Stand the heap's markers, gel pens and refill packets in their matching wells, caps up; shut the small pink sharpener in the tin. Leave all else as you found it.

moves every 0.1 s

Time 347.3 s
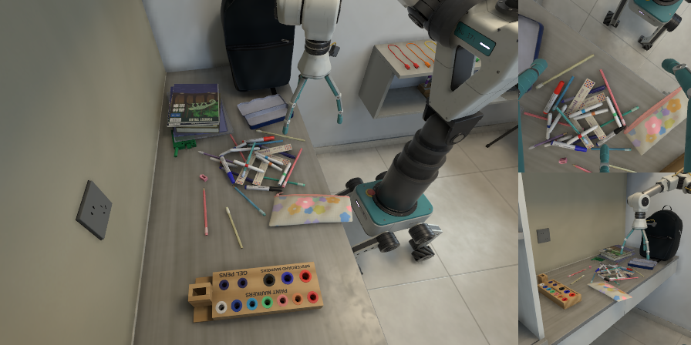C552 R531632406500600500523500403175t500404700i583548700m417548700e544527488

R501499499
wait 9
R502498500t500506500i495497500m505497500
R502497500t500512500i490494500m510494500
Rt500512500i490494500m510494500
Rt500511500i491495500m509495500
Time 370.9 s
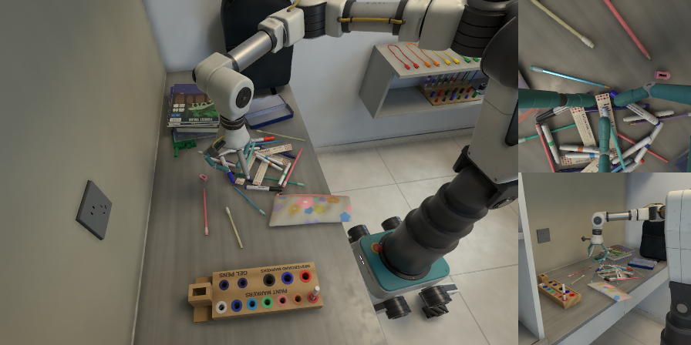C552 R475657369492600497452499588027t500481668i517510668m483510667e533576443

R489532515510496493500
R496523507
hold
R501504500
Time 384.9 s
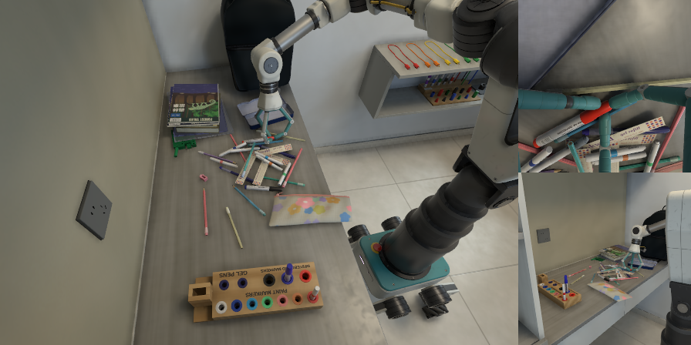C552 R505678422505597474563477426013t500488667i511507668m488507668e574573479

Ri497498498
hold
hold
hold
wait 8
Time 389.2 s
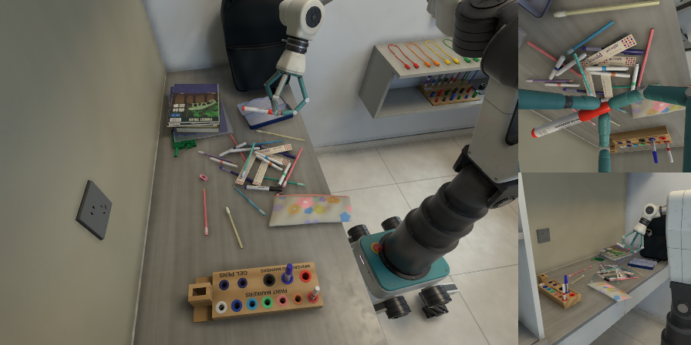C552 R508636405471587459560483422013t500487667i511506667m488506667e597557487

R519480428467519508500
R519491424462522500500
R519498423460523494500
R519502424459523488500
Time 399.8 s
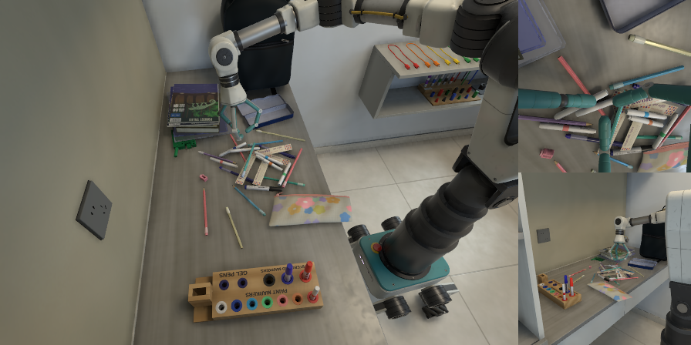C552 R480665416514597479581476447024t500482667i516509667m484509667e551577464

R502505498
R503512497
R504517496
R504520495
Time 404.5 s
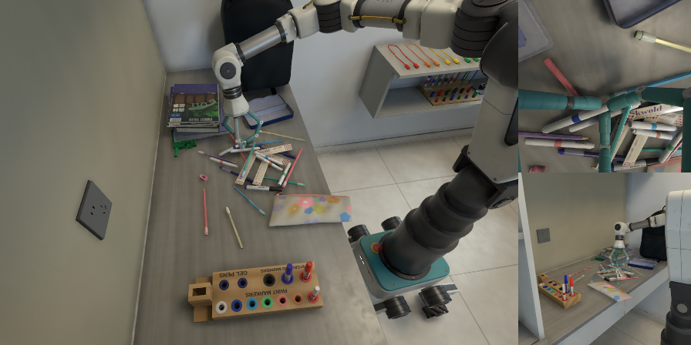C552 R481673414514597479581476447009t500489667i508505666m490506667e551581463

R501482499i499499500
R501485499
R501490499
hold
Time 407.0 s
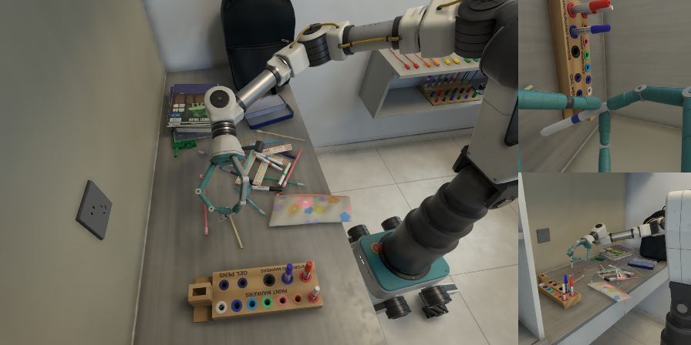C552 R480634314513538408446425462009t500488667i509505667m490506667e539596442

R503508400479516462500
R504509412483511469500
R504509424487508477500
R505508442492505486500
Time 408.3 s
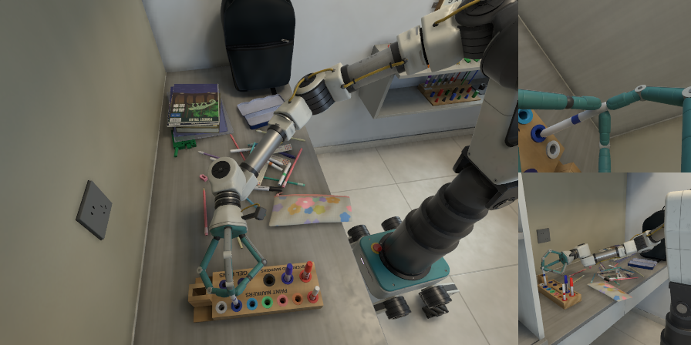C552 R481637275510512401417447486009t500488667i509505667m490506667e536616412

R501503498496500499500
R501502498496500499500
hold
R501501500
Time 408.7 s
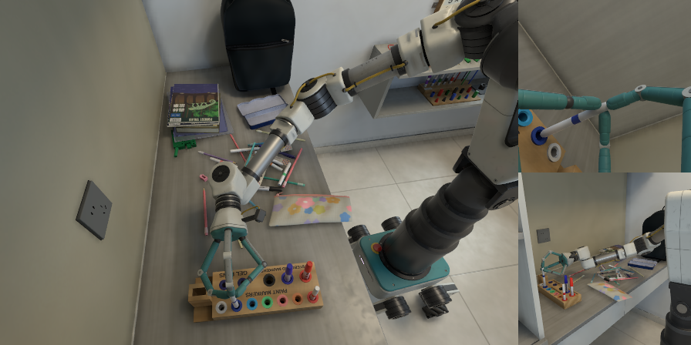C552 R481638275510508401416447488009t500488667i509505667m490506667e537619410

hold
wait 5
R502499498
hold
R502501498
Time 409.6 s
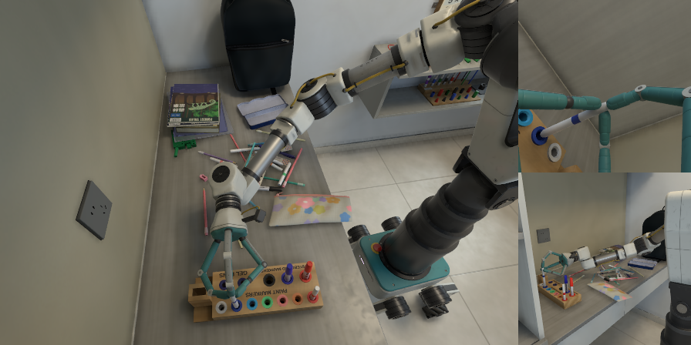C552 R481638275510508401416447488009t500488667i509505667m490506667e538619410

R501503499
R501505500
R501505500
R501506499
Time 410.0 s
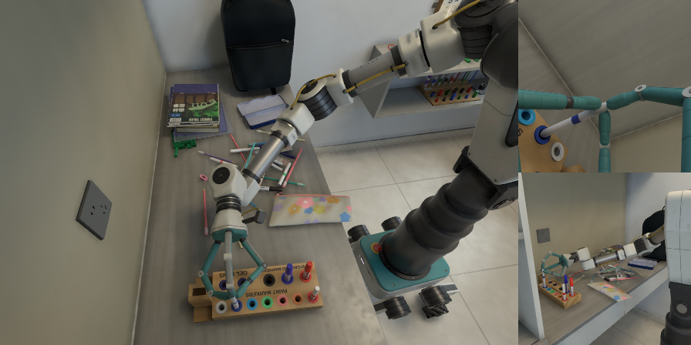C552 R481640275510508401416447488009t500488667i509505667m490506667e538620409

R501506499
R501506499
R501506500
R501506500
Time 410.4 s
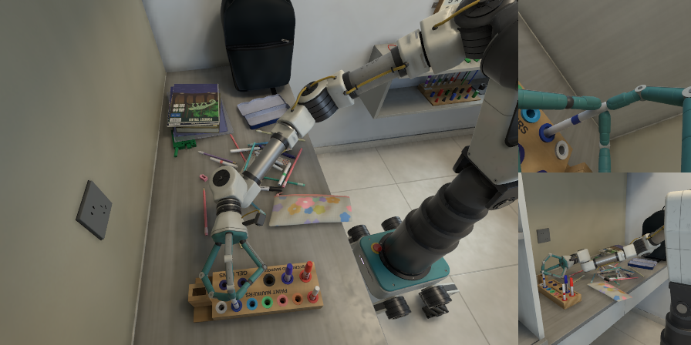C552 R481642275510508401416447488009t500488667i509505667m490506667e538620408

R501506500
R501506499
R502506499
R502506499
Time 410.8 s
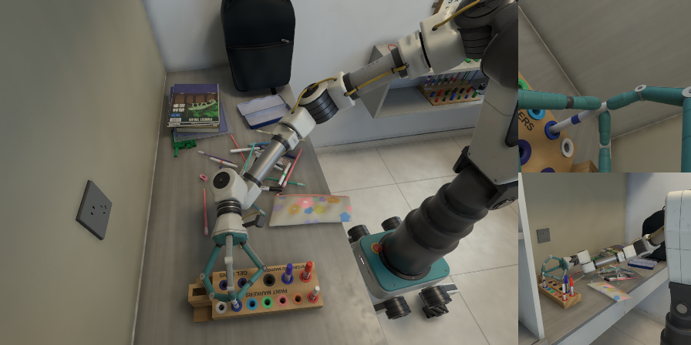C552 R481645275510508401416447488009t500488667i509505667m490506667e539621407

R502505500m502498499
R501503500t500501500m501499500
Rt500499500i501500500m499500500
Rt500498500i501501500m499501500
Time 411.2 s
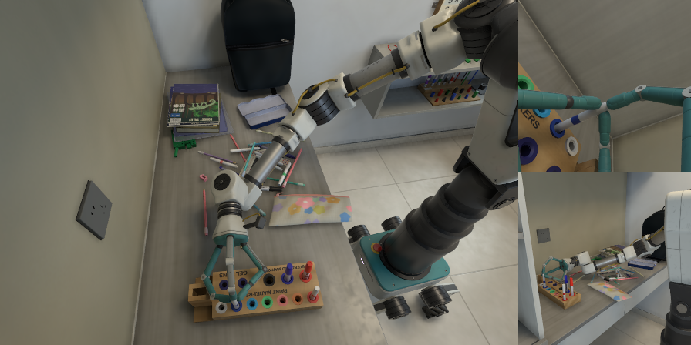C552 R481646275510508401416447488010t500488667i509505667m490506668e539622407

Rt500498500i502501500m498501500
Rt500497500i503502500m498501500
Rt500496500i505503500m496502500
hold
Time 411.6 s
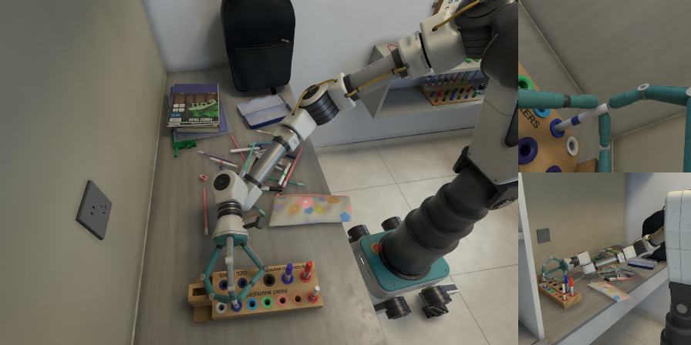C552 R481646275510508401416447488017t500484667i512507667m487507668e539622407

hold
hold
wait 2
R501498503
R500497508
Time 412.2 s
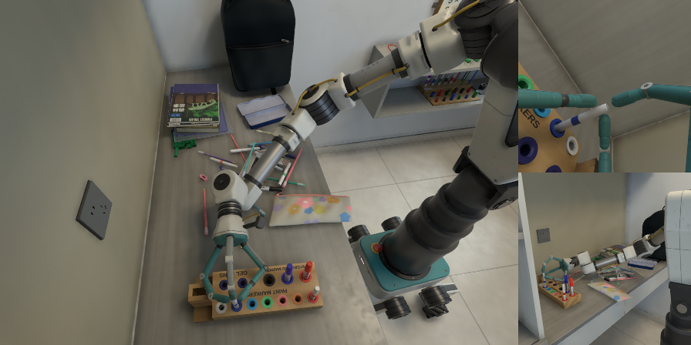C552 R481646275510508401416447488021t500483667i515508667m485509668e539622407

R499495517
R498493524
R498492532501500503500
R497491536502499507500
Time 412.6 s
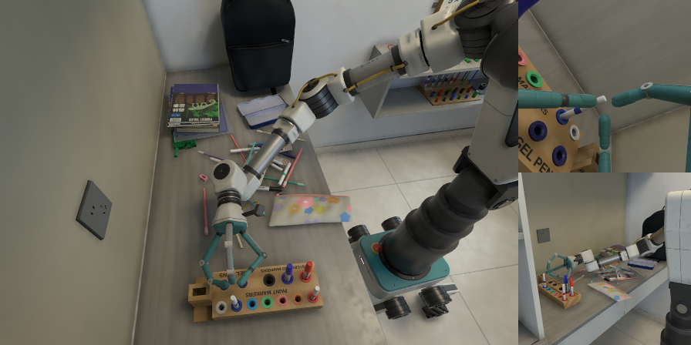C552 R480645284509508401417446488021t500483667i515508667m485509668e540621413

R497492541506498515500
R496493546509497523500t500499500i501501500m499501500
R495493555514494535500
R495493565518490544500
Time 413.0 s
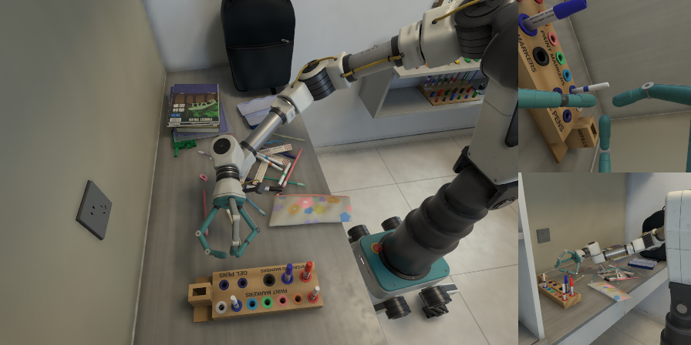C552 R479644300509522403435427477024t500482668i516509667m484509668e540614426

R493492575522485551500
R494493580525480554500
R493494583526474554500
R493494583527470553500
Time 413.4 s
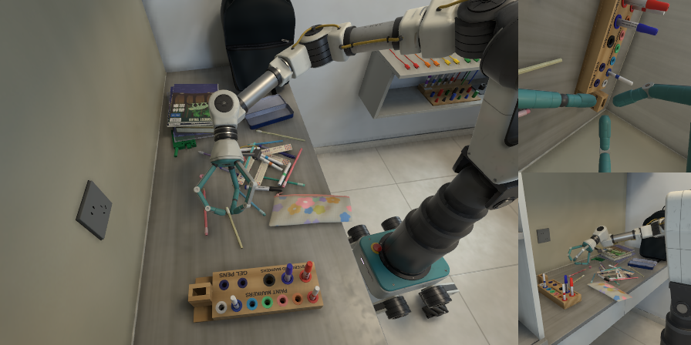C552 R477644327506553416494416446024t500482668i516509667m484509668e540598444

R492494583528466550500
R493494582528462547500
R493494582529458543500
R493495582530455539500
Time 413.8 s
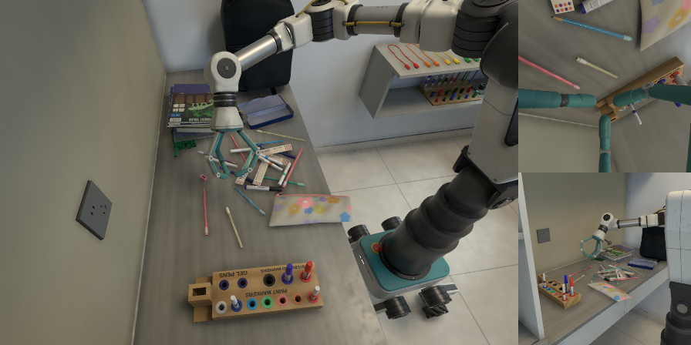C552 R474644356501579439559450436024t500482668i516509667m484509668e543583454

R492495582531452535500
R493496581532450531500
R493503578532450525500
R494512574532451520500
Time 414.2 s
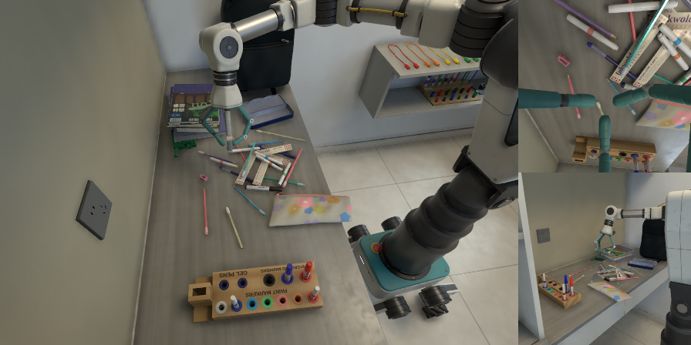C552 R472645385496596471596495471024t500482668i516509667m484509668e546575459

R495526564528456515500
R496536554524463510500
R498543539518473506500
R499544525512482504500e498507497
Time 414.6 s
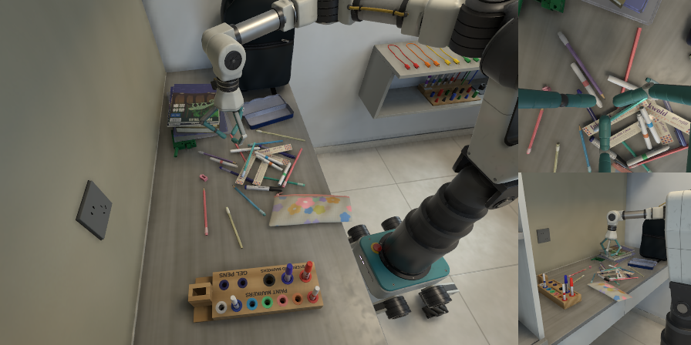C552 R470658404492600494599508512024t500482668i516509667m484509668e547574461

R500537512507490502500
R501526505
R501514501
hold
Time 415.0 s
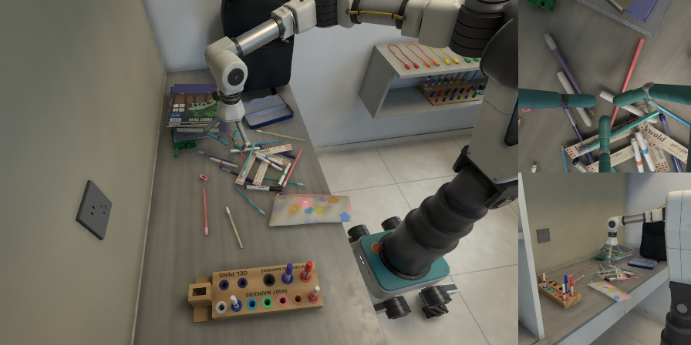C552 R470667406492600498598508519024t500482668i516509667m484509668e546576460

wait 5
R501498499
hold
hold
R501500499
R501504499
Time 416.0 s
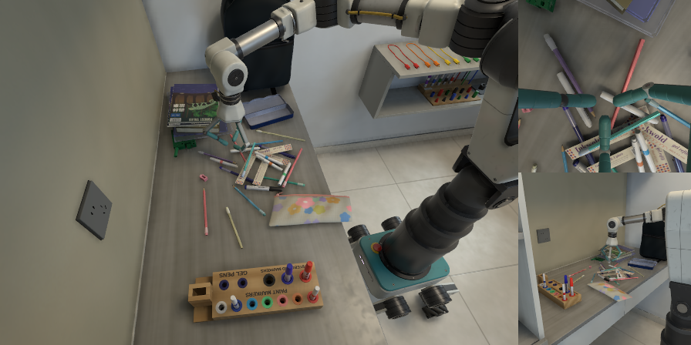C552 R470667406492600498598509518024t500482668i516509667m484509668e546576460

R500510499501499500500
R500516499
R500520499
R500520499
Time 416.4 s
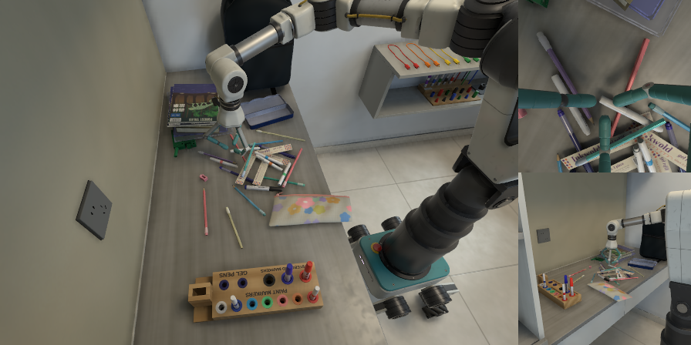C552 R469673406492600499598508519024t500482668i516509667m484509668e546578459

R500516499500500501500
R500511499
R501506499
hold
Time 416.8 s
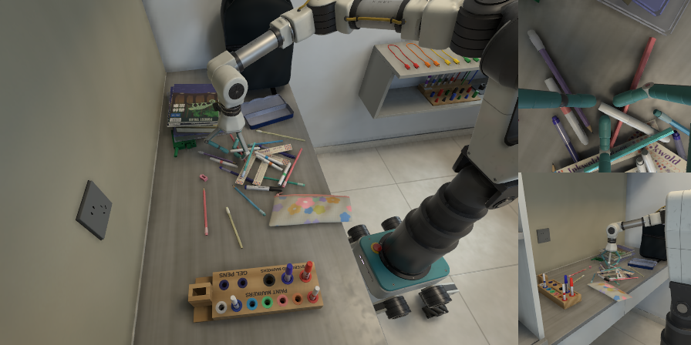C552 R469677406491600499598509519024t500482668i516509667m484509668e545579458

hold
Rt500503500i498499500m503498500
Rt500505500i496498500m505497500
Rt500505500i496498500
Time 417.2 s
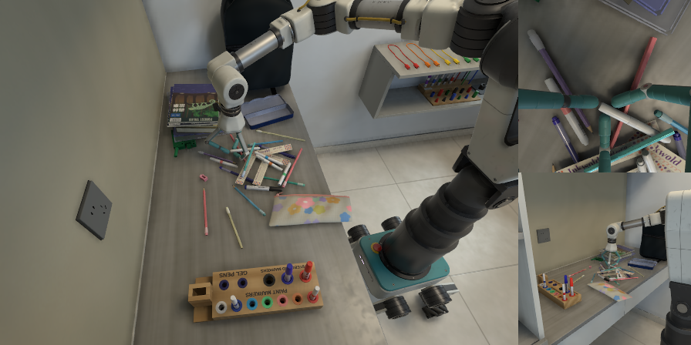C552 R469677406491600498598509519016t500486667i513508667m488507668e545580458

Rt500505500i496497500m505497499
Rt500505500i496497500m505497499
Rt500501500i499500500m501499500
Rt500502498i497499498m502499498
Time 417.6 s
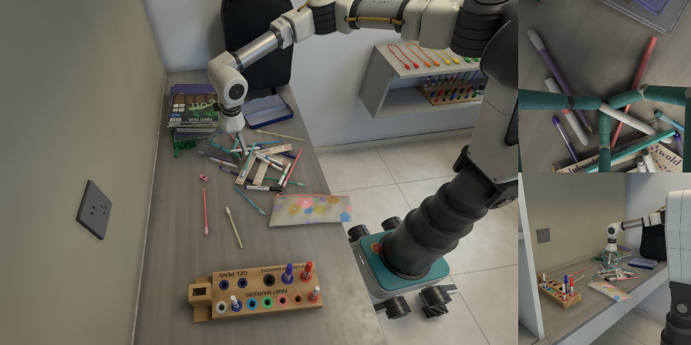C552 R469677406491600498598509519011t500489668i511507668m490506668e545580458

Ri496498497m504498497
Rt500503498
hold
hold
R501497500500500501500
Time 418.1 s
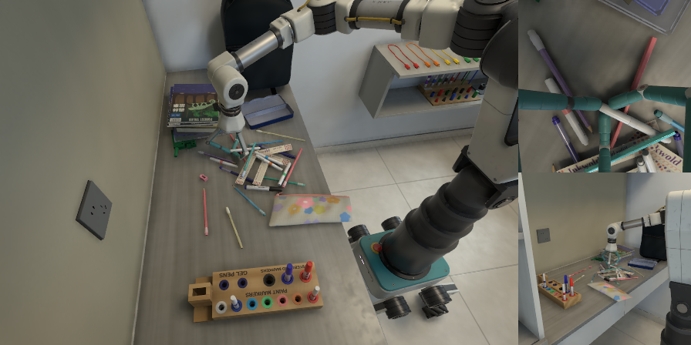C552 R469677406491600498598509519010t500489667i511506667m490506667e545580458

R501496500499500503500
R500494499499500505500
R498493499499500507500
R492494497499500506500
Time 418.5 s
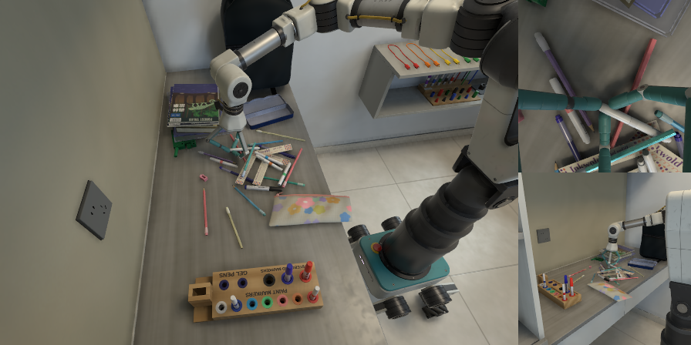C552 R468676406487599498597514519010t500489667i511506667m490506667e547579460

R487495496
R483497495
R482498495
R486498495
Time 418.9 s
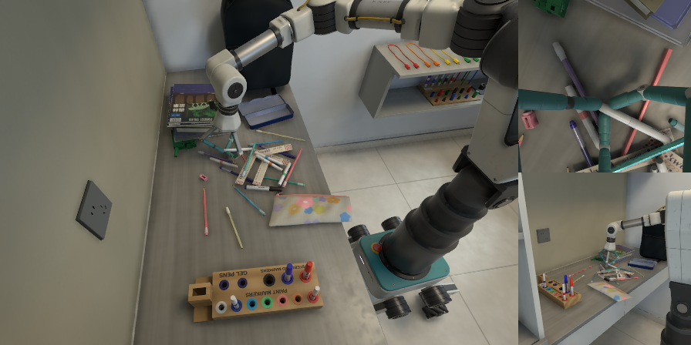C552 R462675405484599497597517519010t500489667i511506667m490506667e545579457

R490498497
R495495498
R498491499
R500486499
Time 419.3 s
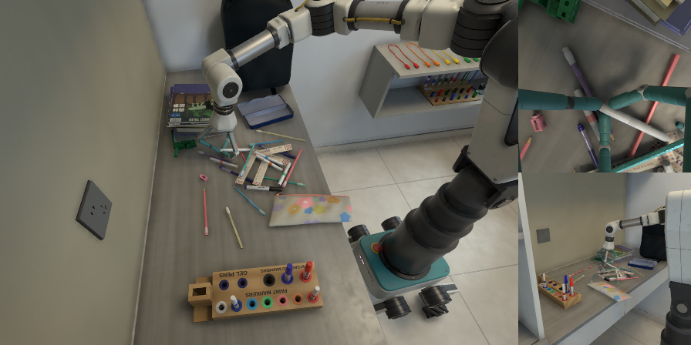C552 R460673404484599497597517519010t500489667i511506667m490506667e543580456

R501482500
R502482499
R501485499
R501490499
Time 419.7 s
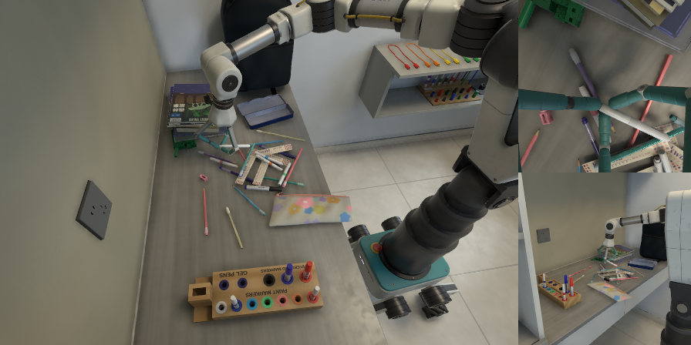C552 R460669404483599497597517519010t500489667i511506667m490506667e544578457

R501494499
hold
hold
hold
R501494500
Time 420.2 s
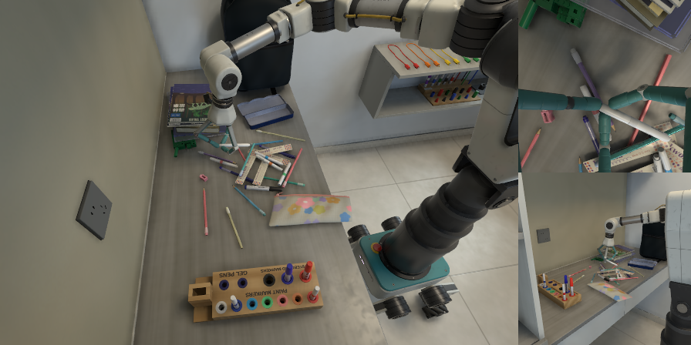C552 R460668404484599497597517519010t500489667i511506667m490506667e544577457

R501488500
R502473499
R502460497499499501500
R504448490496495506500
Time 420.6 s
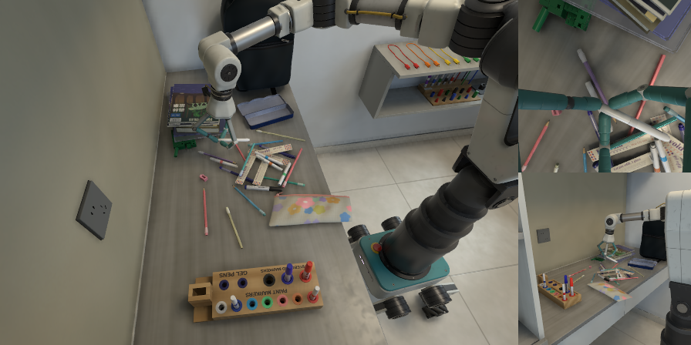C552 R460659404483598496596518520010t500489667i511506667m490506667e544575458

R507443480492490512500
R512443461487479521500i495498498m504499498
R516446443482469529500e536492533
R519458422479463532500e531499526
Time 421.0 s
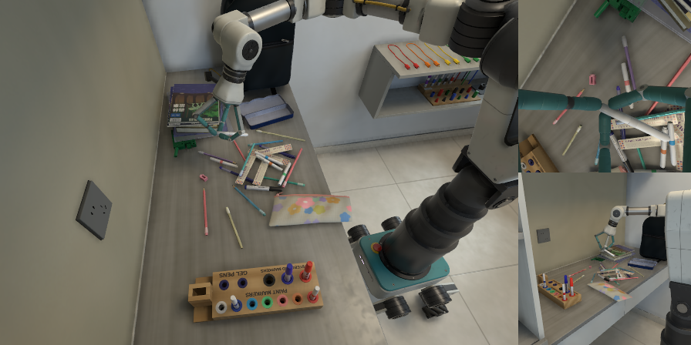C552 R461643393466592480586539534009t500490667i510506667m491506667e552571466

R520470407477462531500
R520484396476466528500
R519495391476470526500
R519501390475475525500
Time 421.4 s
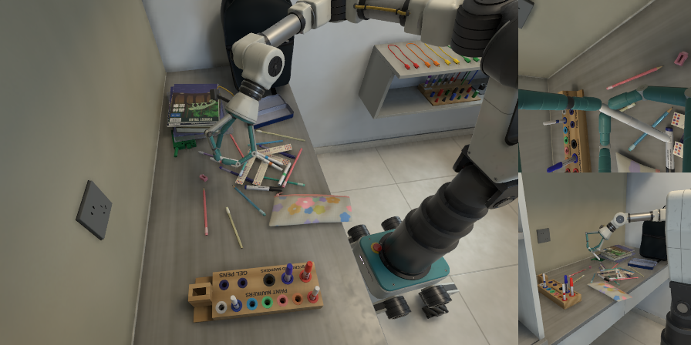C552 R466634354454565440546576547009t500490667i510506667m491506667e555575468

R519505389474480524500e481550470
R519506388473486523500e478559459
R519506391473492521500
R516505408477498516500e476545451
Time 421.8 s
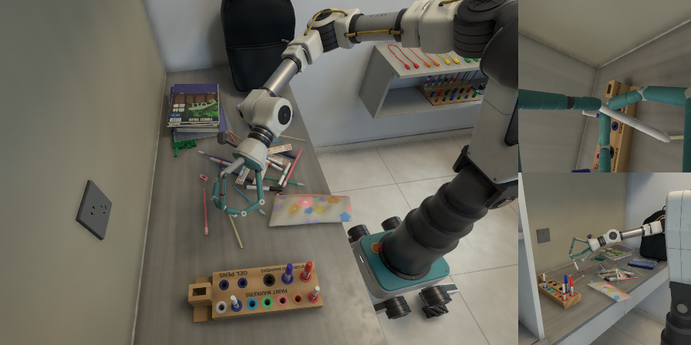C552 R470634321454537419520593531009t500490667i510506667m491506667e547592455

R513504429483501512500e478526457
R509502447488504508500e480514463
R509501453491504507500
R508502454491504506500
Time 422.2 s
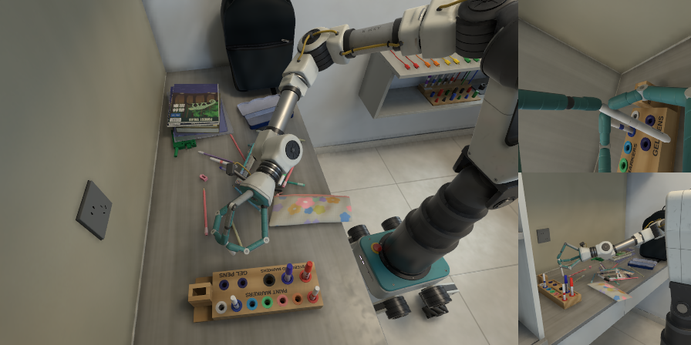C552 R473634298448516416508599513009t500490667i510506667m491506667e540599442

R503503447491506505500
R499505440491508504500
R494506444493508504500
R491506456e493519454
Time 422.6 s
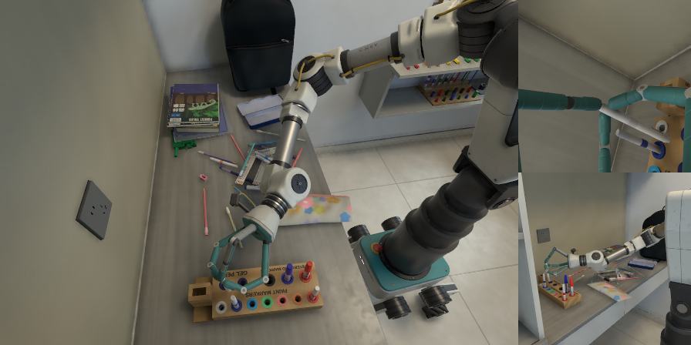C552 R471636281442505419504600504009t500490667i510506667m491506667e536610425

R490504472498503502500e495508470
R492502484
R496501492
hold
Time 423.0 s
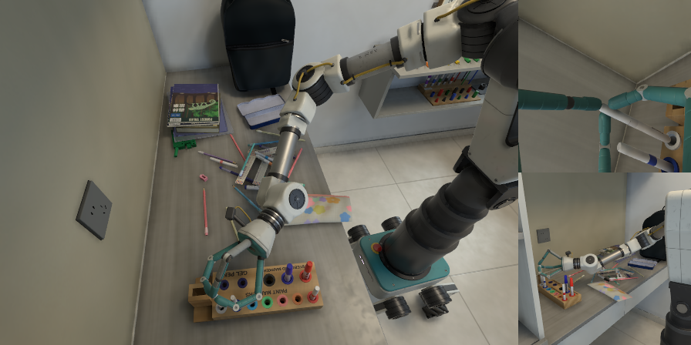C552 R468637275440504420503600502009t500490667i510506667m491506667e535612417

R501498498
hold
hold
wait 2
R501500499
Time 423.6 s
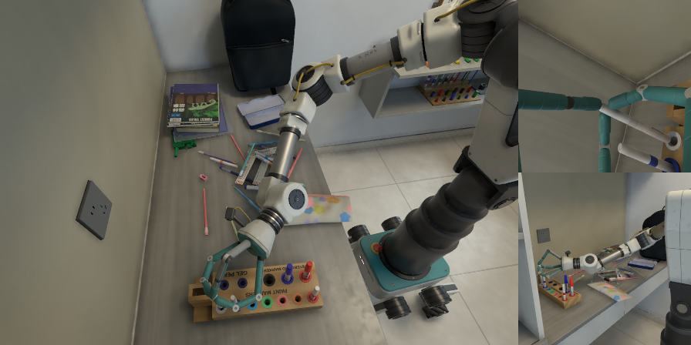C552 R468637275440504420503600502009t500490667i510506667m491506667e535612416

R501501499
R500502499
R500502499
R500502499
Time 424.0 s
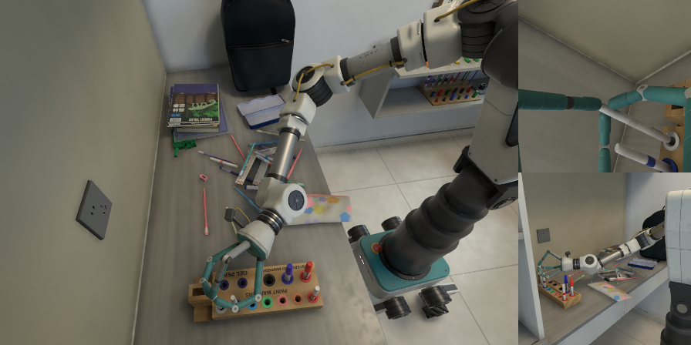C552 R467638275440504420503600503009t500490667i510506667m491506667e535612416

R501503498
R501505499
R502506499t500501500i495499497m504498498
R501506499
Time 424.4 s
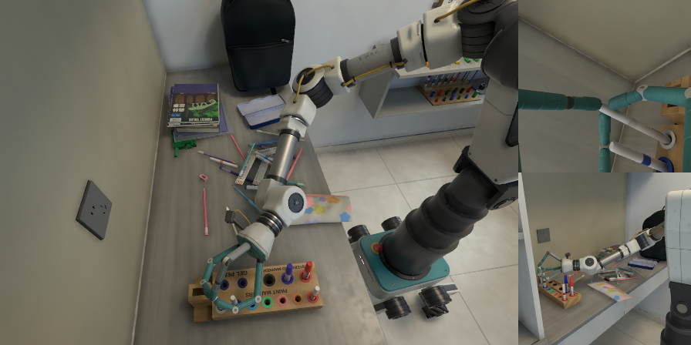C552 R467640275440504420503600502009t500489667i510506667m490506667e535613415

R501505499
R501505499
R502506499
R502506499
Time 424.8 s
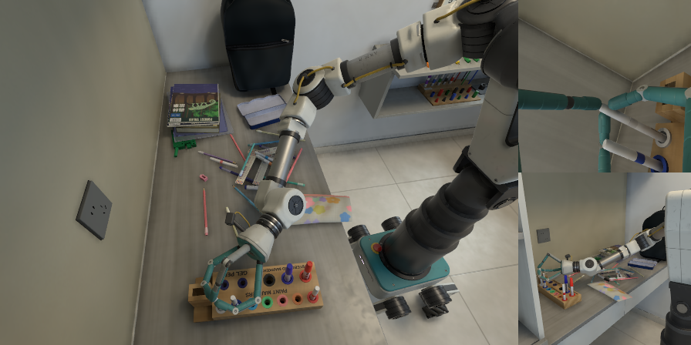C552 R467642275440504420503600502009t500489667i510506666m490505667e535614415

R502506499
R501506499
R501506499
R502505499
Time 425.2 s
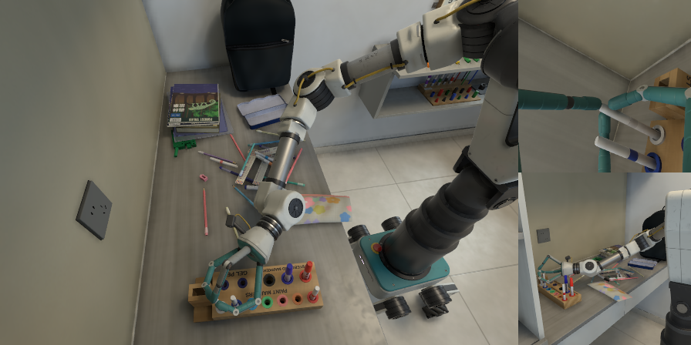C552 R467644275440504420503600502009t500489667i510506666m490505667e536614414

R502505499
R502504500i498499499m502499499
Rt500499500i499500500m501500500
Ri501500500m499500500
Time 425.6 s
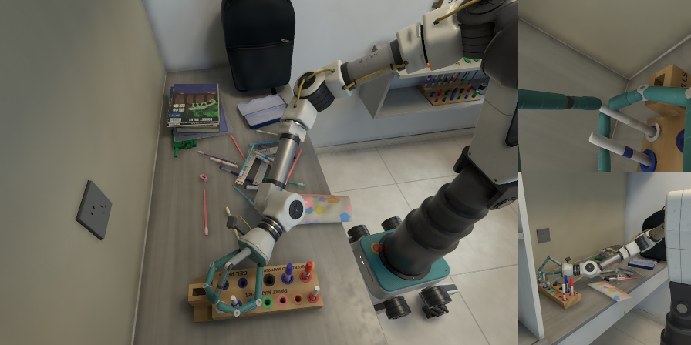C552 R467646275441504420503600502011t500488667i511506667m490506668e536615413

Rt500498500i501501500m499501500
Rt500498500i502501500m498501500
R501499499t500497500i502502500m497502500
Rt500496500i503502500m497502500
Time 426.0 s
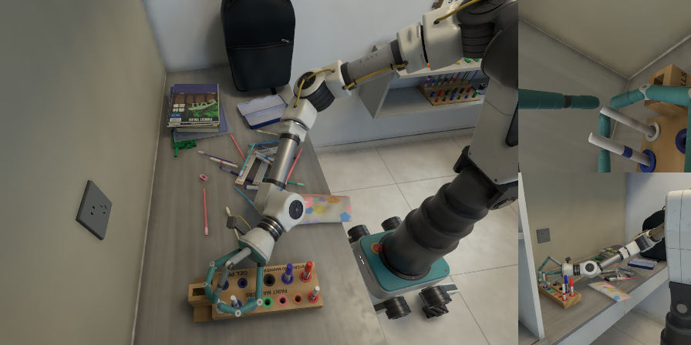C552 R467646275440504420503600502017t500485667i513508667m487507668e536615414

Ri502501500
hold
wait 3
R501495499
R501490499
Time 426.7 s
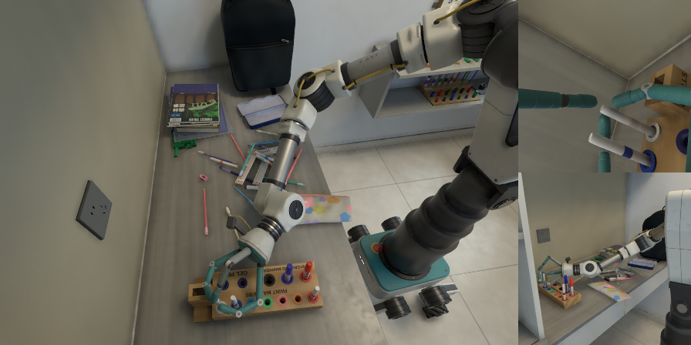C552 R467646275440504420503600502021t500483667i514509667m486508668e536615413

R501482500
R502476500
R502472503
R501472506501502499500e496489512
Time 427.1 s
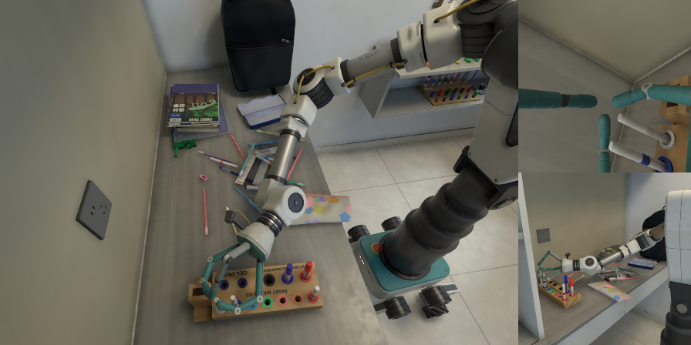C552 R467640275440504420503600503021t500483667i514509667m486508668e536614415

R500476513502504496500
R499481520504507494500t500499500i502501500m498501500
R498487529505510491500
R496493538507513489500t500499500
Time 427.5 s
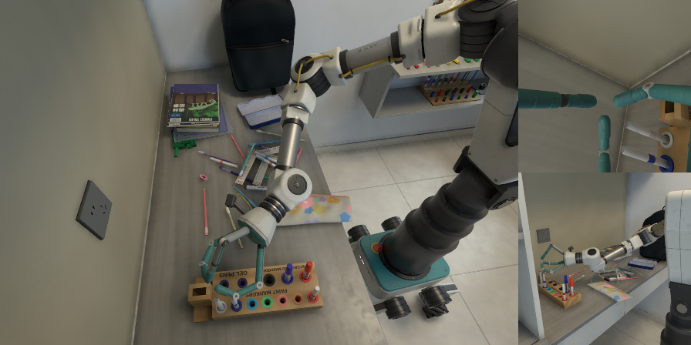C552 R466633283435511425511599506024t500482667i516509667m484509668e534608421

R494496549508518487500
R493497560508522485500
R492497571507527482500e499468530
R490497580506530480500e501469531
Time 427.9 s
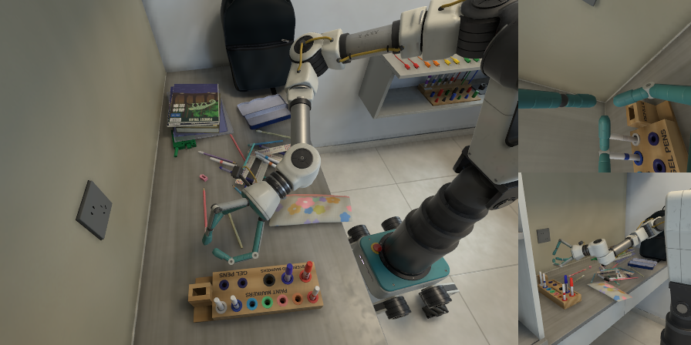C552 R463633304422529444530595508024t500482667i516510667m484509668e533598431

R488497586504532478500e504471531
R487497589502533477500e508475532
R486496589499532475500e511474533
R485494586496531474500e512472534
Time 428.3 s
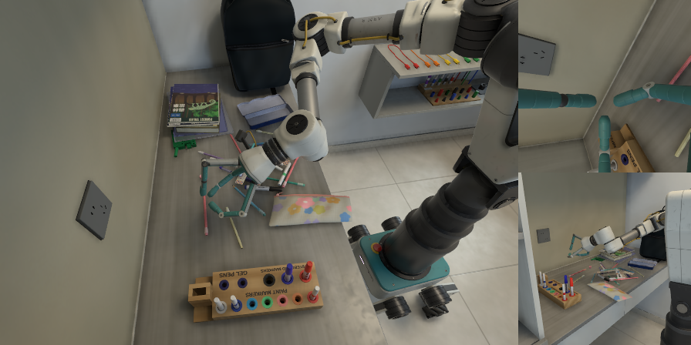C552 R458634335418551473554584494024t500482667i516510667m484509668e535589441

R485494582494529473500e513470533
R485495578493527472500
R485496572492526471500
R486500568492525471500
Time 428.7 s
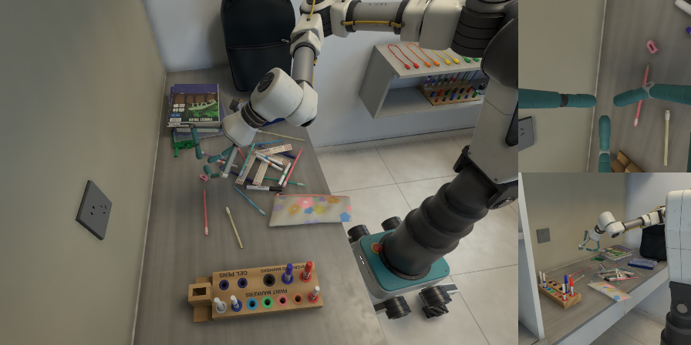C552 R454634363433573491572562468024t500482667i516510667m484509668e540579451

R485508567492525469500
R484517568492526467500
R484528569493526465500
R484536566494526464500
